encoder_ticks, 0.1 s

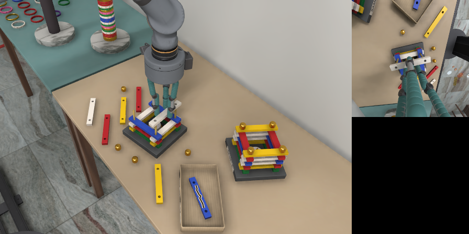R joints -7 25 60 82 -11 44 20, 634 -108 134, 1 0 -100, -75 -66 -1, 27. Torso joints 862. Camera 256 -592 760, 45 51 -73, 78 -63 4
1963,2329,2730,2984,1923,2544,2278,27,862

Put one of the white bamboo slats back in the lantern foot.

1964,2328,2732,2982,1924,2543,2277,18,862
